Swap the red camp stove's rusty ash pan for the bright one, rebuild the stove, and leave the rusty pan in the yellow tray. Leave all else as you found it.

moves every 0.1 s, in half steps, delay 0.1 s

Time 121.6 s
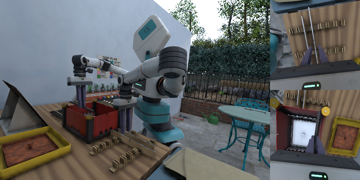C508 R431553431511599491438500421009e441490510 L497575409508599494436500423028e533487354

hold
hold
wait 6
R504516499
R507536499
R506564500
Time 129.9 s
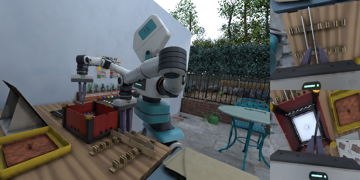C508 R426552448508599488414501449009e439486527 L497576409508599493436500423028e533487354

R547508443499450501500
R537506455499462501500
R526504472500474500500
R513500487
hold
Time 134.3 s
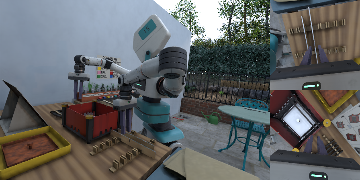C508 R406550470499599486400500506018e440485547 L497576409508599494436500423028e533487353

R460528545500536500500e503504525
R460552548500536500500
R453576555501542501500
R448590559501546501500
R448592559500546500500
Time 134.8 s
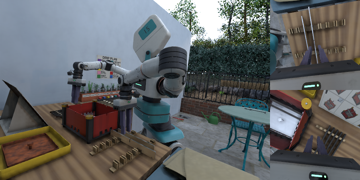C508 R394566485494599488410500544018e440490555 L497576409508599494436500423028e533487353

R456578552500540500500
R467556538500530500500
R481534524501518501500
hold
hold
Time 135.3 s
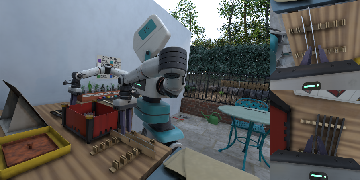C508 R386580494491599490423500564018e439496557 L497576409508599493436500423028e533487353

R499498499499500501500
hold
R500500500500500500500
R501510499
R503528500
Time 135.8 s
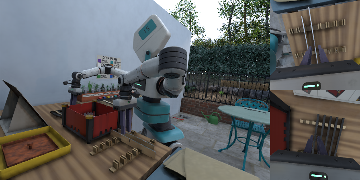C508 R386581494491599489423500564018e439497558 L497576409508599493436500423028e533487353

R501538501e496512496
R500538500e496508493
R499526499500500500481
R500512500
hold
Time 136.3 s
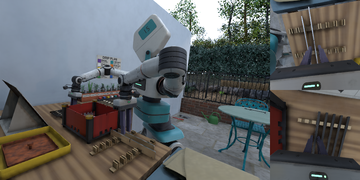C508 R386588494491599489423500564018e438499556 L497576409508599493436500423028e533487353

hold
hold
hold
R503490500
R503474500
R506448492500496500500
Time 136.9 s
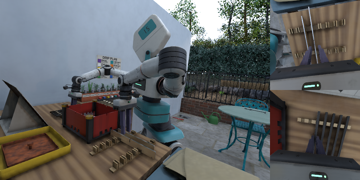C508 R386586494491599489423500564009e438498557 L497576409508599493436500423028e533487353

R513424485500490500500
R521408476500480500500
R533402468500472500500
R540400461500466500500
R541402459500464500500
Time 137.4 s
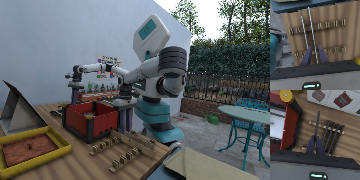C508 R393562487493599488411499546009e441489557 L497576409508599493436500423028e533487353

R544420457501464499500e507464476
R549448452501460499500e505474473
R553472448500456500500e499486473
R557490444499452499500e496494470
R561500440499448499500
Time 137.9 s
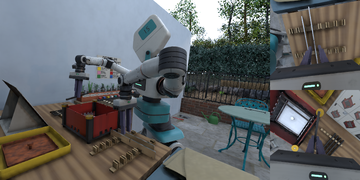C508 R407549473499599486400500508009e441483550 L497576409508599493436500423028e533487353

R563506438500446500500
R563506438500446500500
R563506438499446499500
R563508438499446499500
R563508438500448500500
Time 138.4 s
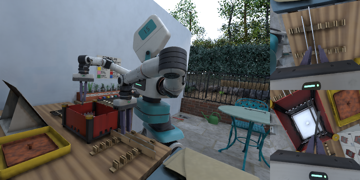C508 R424551456506599487410500457009e439484537 L497576409508599493436500423028e533487353

R563508441500448500500
R560508444500450500500e503502441
R549508452500458500500e505500448
R536504465500470500500
R520500480499482499500
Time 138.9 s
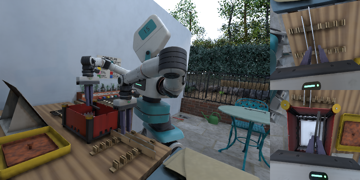C508 R439553442511599492436500423009e439485523 L497576409508599493436500423028e533487353

R507500493
R501500499500498500500
hold
hold
R500520500
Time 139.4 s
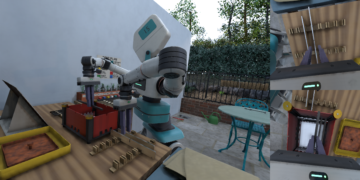C508 R440554441511599492438500421009e439486521 L497576409508599493436500423028e533487353

R500546500
R500572500
R500582500
R501572501
R500554500
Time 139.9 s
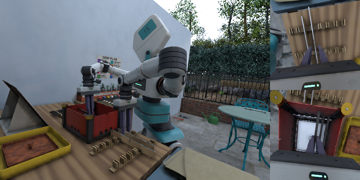C508 R440572441511599492438501421009e437494521 L497576409508599493436500423028e533487353

R500538500
R500526500
R501514501
hold
hold
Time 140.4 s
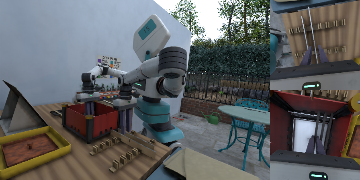C508 R440578441511599491438500421009e436498521 L497576409508599494436500423028e533487353

R501500501500500500515
R501500501500500500506
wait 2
R497486500
R497462500e507472501
R494438506500506500503e508462509
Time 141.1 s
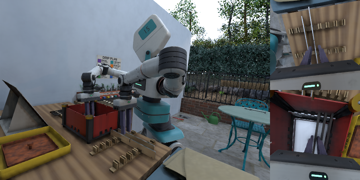C508 R440577441511599491438500421015e436497521 L497576409508599494436500423028e533487353

R484424515500514500500
R466420534500528500500
R446424553500542500500
R431432564500552500500
R427442569501556499500
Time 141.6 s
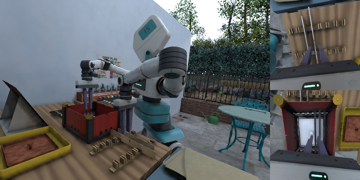C508 R430555450508599488420499440018e438485534 L497576409508599494436500423028e533487353

R426460570501556499500
R424480571500556500500e509488555
R427496571501556501500
R430500566501554501500
R441504555500544500500
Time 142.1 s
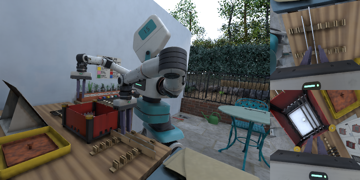C508 R410548469502599486401500489018e441483548 L497576409508599494436500423028e533487353

R459508541500532500500
R463524536501528501500
R454546542501534501500
R444566552500542500500
R437578562500548500500
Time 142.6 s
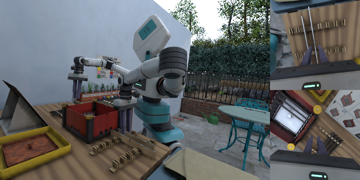C508 R397556482497599486403500524018e440488555 L497576409508599494436500423028e533487353

R436580563500550500500e496528518
R436580563500548500500
R447572552501540501500
R467558532501526501500
R486536514500512503500
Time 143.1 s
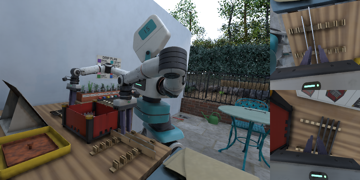C508 R382577498492599489421500562018e439497558 L497576409508599493436500423028e533487353

R496514504
hold
R500500500500500500500
hold
hold
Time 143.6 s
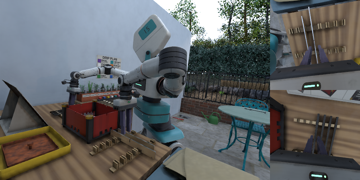C508 R380580499491599489423500564018e439497558 L497576409508599493436500423028e533487353

R500518500
R500536500
R500542500
R500534500500500500481
R500518500
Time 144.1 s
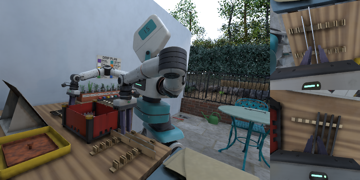C508 R380586499491599489423500564018e438500558 L497576409508599493436500423028e533487353

hold
R500500500
hold
hold
R501498499
R501482499
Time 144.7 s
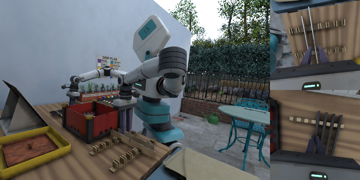C508 R380588499491599489423500564009e438501557 L497576409508599493436500423028e533487353

R504458496500498500500
R517430486500488500500
R531410475500478500500e511456503
R544400462500470500500
R553400454501462499500
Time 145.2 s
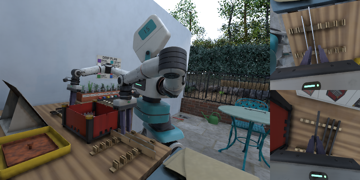C508 R386569494492599488414499552009e440492559 L497576409508599493436500423028e533487353

R558404451501458499500
R561412448499456499500
R567436446499452499500
R571466441501448499500
R574490436501446499500e497486469
